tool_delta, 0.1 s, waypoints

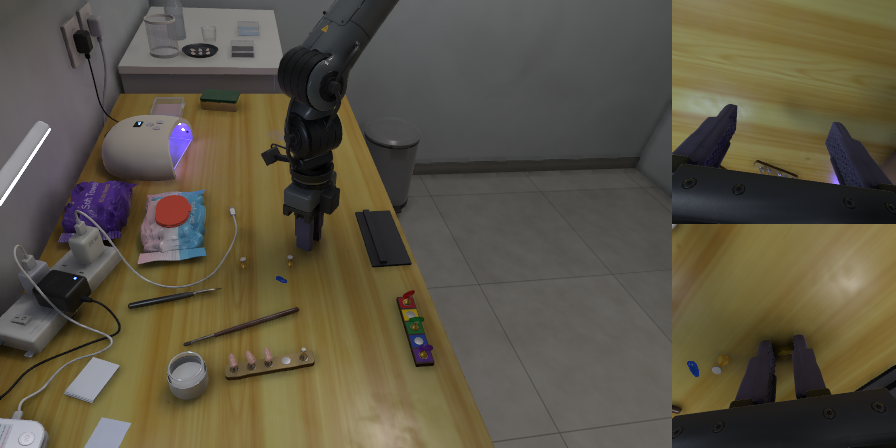R -11 528 610, 0 100 0, 45 0 89, 22. L 71 425 52, -12 99 -2, 16 0 -99, 94. Base. Camera 540, 4 63 78, 100 -7 0

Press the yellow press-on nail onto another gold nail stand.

R499500502499500500493 L500500500 B500500500
